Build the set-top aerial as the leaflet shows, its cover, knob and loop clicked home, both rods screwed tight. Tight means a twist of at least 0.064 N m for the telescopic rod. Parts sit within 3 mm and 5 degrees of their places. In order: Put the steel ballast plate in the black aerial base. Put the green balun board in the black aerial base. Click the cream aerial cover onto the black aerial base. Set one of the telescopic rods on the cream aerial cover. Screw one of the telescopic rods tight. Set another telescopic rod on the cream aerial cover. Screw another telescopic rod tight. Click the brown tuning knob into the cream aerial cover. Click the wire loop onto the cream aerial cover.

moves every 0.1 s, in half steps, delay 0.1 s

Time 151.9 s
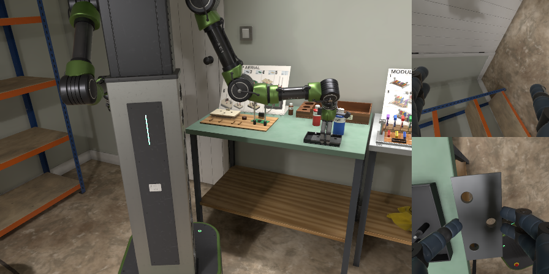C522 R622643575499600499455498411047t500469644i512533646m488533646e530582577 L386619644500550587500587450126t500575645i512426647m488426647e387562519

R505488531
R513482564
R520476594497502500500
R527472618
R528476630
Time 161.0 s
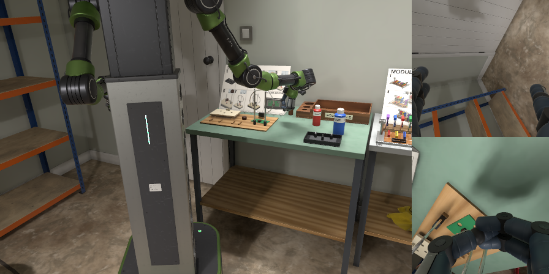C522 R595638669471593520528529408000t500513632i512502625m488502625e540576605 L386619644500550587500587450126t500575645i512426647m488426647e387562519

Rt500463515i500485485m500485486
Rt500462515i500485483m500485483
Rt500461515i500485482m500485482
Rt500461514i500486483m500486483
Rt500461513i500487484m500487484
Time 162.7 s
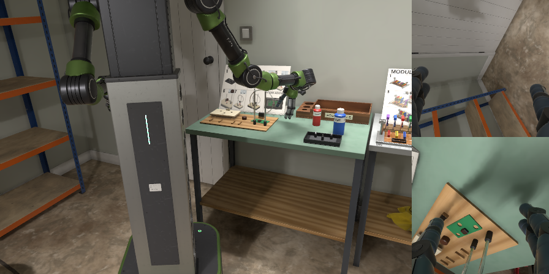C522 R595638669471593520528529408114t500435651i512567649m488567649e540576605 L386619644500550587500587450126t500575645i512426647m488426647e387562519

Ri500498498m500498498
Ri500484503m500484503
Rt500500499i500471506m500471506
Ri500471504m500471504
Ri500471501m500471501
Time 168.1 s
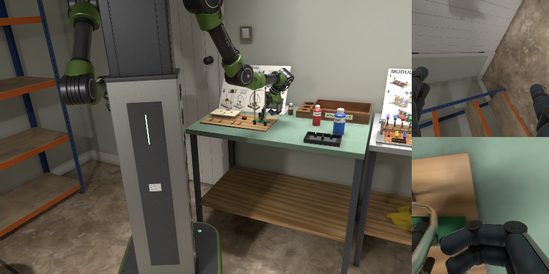C522 R585652674507599492586490450039t500422644i512478598m488478597e532576615 L386619644500550587500587450126t500575645i512426647m488426647e387562519

R530500484
R530500484
R527500483
R524500485
hold
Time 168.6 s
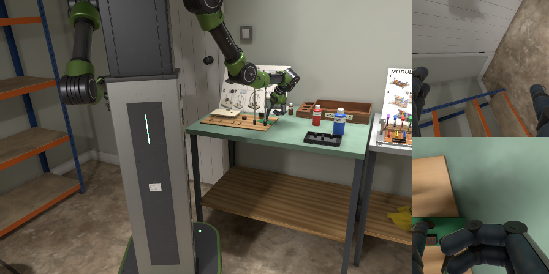C522 R591652670507599492586490450039t500422644i512478598m488478597e536575615 L386619644500550587500587450126t500575645i512426647m488426647e387562519

R508500494
hold
hold
R499500498
hold
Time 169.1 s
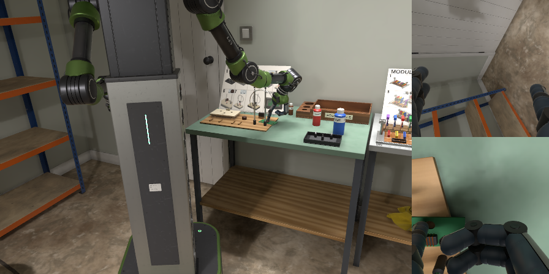C522 R594652669507599492586490450039t500422644i512478598m488478597e537574615 L386619644500550587500587450126t500575645i512426647m488426647e387562519

hold
R502500496
R510500493
R519500489
R526502484
R530500484
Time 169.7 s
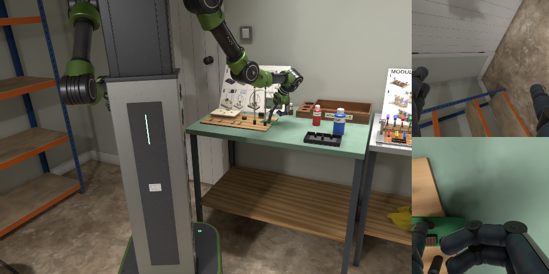C522 R595652668507599492586490450039t500422644i512478598m488478597e538573615 L386619644500550587500587450126t500575645i512426647m488426647e387562519

R532500482t500503501
R532500482
R532502482
R532502482
R529504482
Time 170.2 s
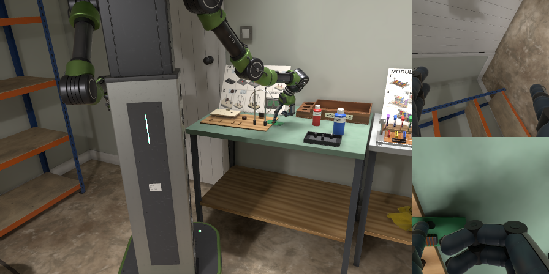C522 R602652665507599493586490450039t500422644i512478598m488478597e543570615 L386619644500550587500587450126t500575645i512426647m488426647e387562519

R531504481
R529504482
R532502482
R530502484
R530504484
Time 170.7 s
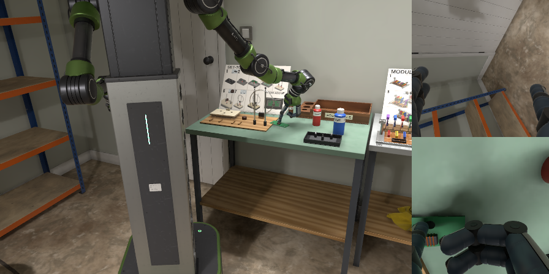C522 R609653661507599492586490450039t500422644i512478598m488478597e549566616 L386619644500550587500587450126t500575645i512426647m488426647e387562519

R530508484
R528508485
R527504486
R519492489
R511480492
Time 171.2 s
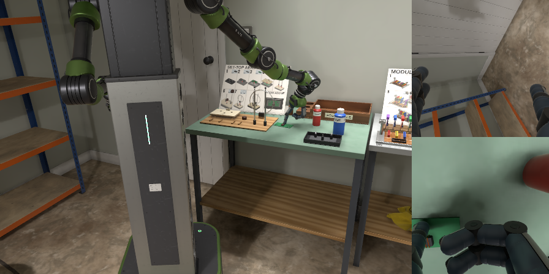C522 R615654658507599492586490450038t500423645i512478598m488478597e557559617 L386619644500550587500587450126t500575645i512426647m488426647e387562519

R502462496
R499444498
R496440498
R496444498
R498462497
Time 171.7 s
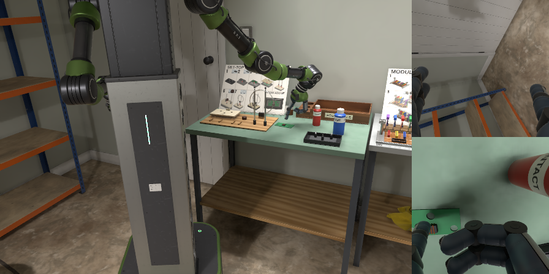C522 R616645657508599492586489450036t500425645i512478598m488478597e553563615 L386619644500550587500587450126t500575645i512426647m488426647e387562519

R499478498
hold
hold
R497496500
R499486498
R499474498
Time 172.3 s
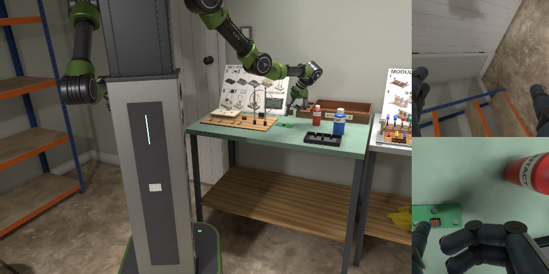C522 R616642657508599492586489450036t500425645i512478598m488478597e552565614 L386619644500550587500587450126t500575645i512426647m488426647e387562519

R499452498
R497436500
R497436500
R497450500
R499470498
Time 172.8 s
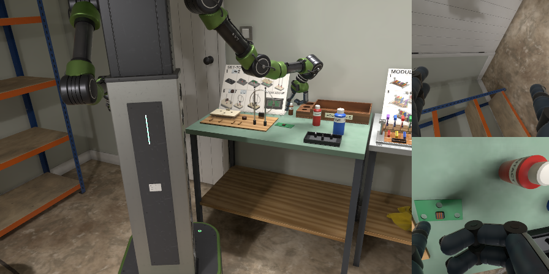C522 R616633657508599492586489450036t500425645i512478598m488478597e550566613 L386619644500550587500587450126t500575645i512426647m488426647e387562519

hold
hold
hold
hold
Ri500501505m500501505
Ri500513528m500513529
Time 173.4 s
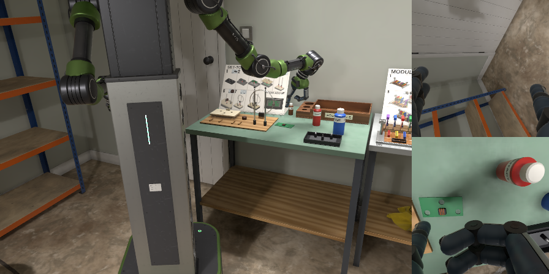C522 R616629657508599492586489450036t500425645i512478598m488478597e550567613 L386619644500550587500587450126t500575645i512426647m488426647e387562519

Ri500550550m500549551
Ri500583544m500583544
Ri500582523m500582523
Ri500556501m500556501
Ri500526495m500526495
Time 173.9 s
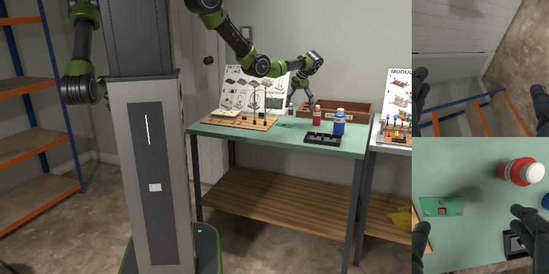C522 R616629657508599492586489450116t500425645i512558651m488558651e550567613 L386619644500550587500587450126t500575645i512426647m488426647e387562519

hold
hold
R496502501500510500500t500509500i500493499m500493499
R490506503500522500500t500513500i500489499m500489499
R482512505503544500500t500512500i500489500m500489500
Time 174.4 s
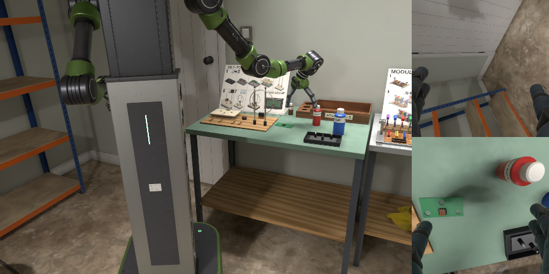C522 R616629657508599492585489448122t500430646i512569647m488569647e550567613 L386619644500550587500587450126t500575645i512426647m488426647e387562519

R474520508504566502500t500511500i500489500m500489500
R466526511506588501500t500512500i500488500m500488500
R458534513506604501500t500512500i500489500m500489500
R453538516507612500500t500511500i500489500m500489500
R448540517507614500500t500511496i500488496m500488496
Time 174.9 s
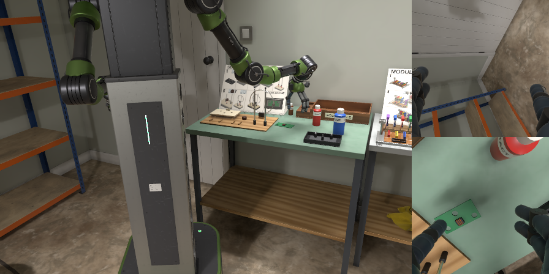C522 R610635660502600491545491411086t500448646i512551647m488551647e542573609 L386619644500550587500587450126t500575645i512426647m488426647e387562519

R448540517508614497500t500512491i500488492m500488492
R450540516508612497500t500513485i500487486m500487486
R456536514507606495500t500507498i500497500m500497500
R463530514507594495500t500515496i500490497m500490497
R471520511505572497500t500503497i500499498m500499498
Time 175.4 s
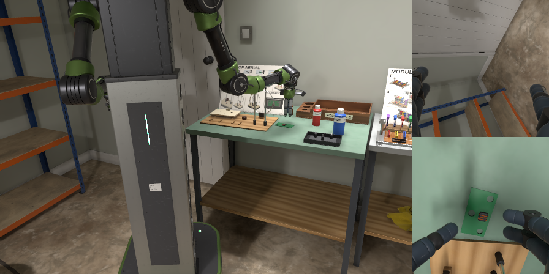C522 R600643663498600496466495406054t500465636i512536639m488536639e524583602 L386619644500550587500587450126t500575645i512426647m488426647e387562519

R480514507503550498500t500512493i500489494m500489494
Rt500518489i500484493m500485493
Rt500496500i500503500m500503500
R497500500499504498500t500489500i500507497m500507497
hold
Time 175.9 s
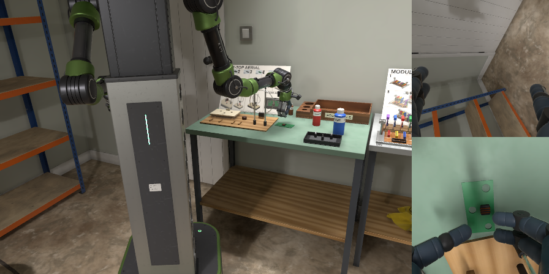C522 R597646664498600498441497419030t500478630i512525634m488525634e518585600 L386619644500550587500587450126t500575645i512426647m488426647e387562519

hold
hold
R497512500
R497528500
R497552500
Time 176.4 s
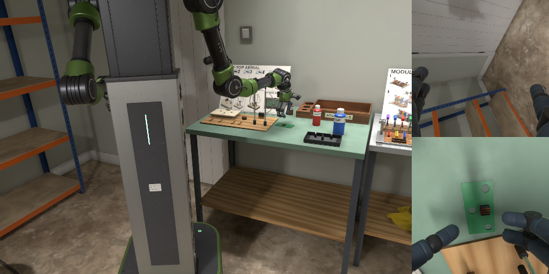C522 R597647664498600497441497420049t500467630i512532631m488533631e518585601 L386619644500550587500587450126t500575645i512426647m488426647e387562519

R499564498
R499562498
R499548498502500499500
R499528498
hold
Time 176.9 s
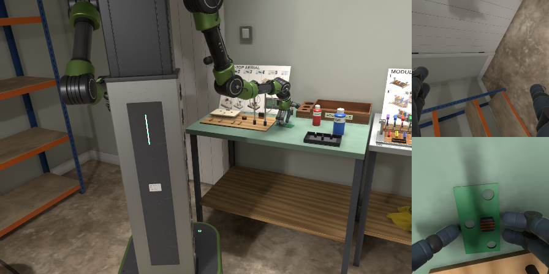C522 R597659664498600498441497420049t500467630i512533631m488533631e519584601 L386619644500550587500587450126t500575645i512426647m488426647e387562519

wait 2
R499502498
hold
Rt500505500i500495500m500495500
hold
Rt500505500
